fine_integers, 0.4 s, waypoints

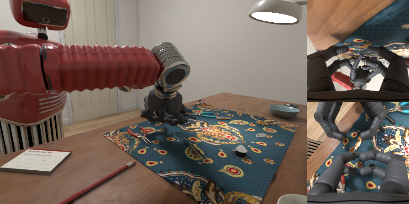R 627 -241 30, 2 65 -76, 99 -14 -10, 0, tips 0 0 147, 18 11 108, -18 11 108, -18 -11 108. L 621 -192 26, -16 -78 -60, 99 -14 -8, 40, tips 19 28 131, 18 -28 131, -18 -28 131, -18 28 131. Camera 594 -757 222, 0 97 -25, 100 1 2
62702,-24057,2992,-19480,-16296,-6195,0,-1,32,14678,1842,1134,10825,-1842,1086,10823,-1842,-1130,10840,62051,-19158,2550,17952,16215,-9714,3960,1853,2786,13077,1842,-2775,13076,-1842,-2762,13092,-1842,2776,13088

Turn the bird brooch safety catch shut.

61850,-23282,3380,-19450,-15351,-6224,0,-5,28,14673,1842,1201,10891,-1842,1119,10891,-1842,-1142,10832,61690,-18982,2559,18292,16062,-10096,3963,1852,2725,13080,1842,-2716,13062,-1842,-2723,13082,-1842,2738,13078
